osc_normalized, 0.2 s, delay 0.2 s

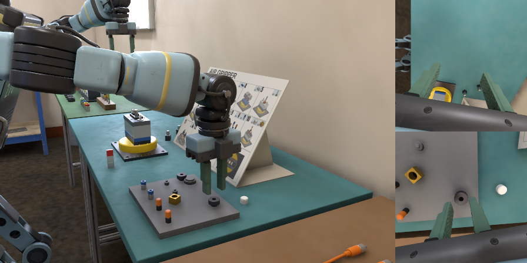R 571 -436 61, 1 0 -100, 95 31 1, 28. L 441 362 304, 0 0 -100, 99 17 0, 68. Base. Camera 359 -1083 381, 25 93 -28, 96 -27 -1

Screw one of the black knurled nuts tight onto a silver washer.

[0.000, 0.000, -0.029, 0.000, 0.000, 0.000, 0.35, 0.000, 0.000, 0.000, 0.000, 0.000, 0.000, -0.23, 0.000, 0.000, 0.000]
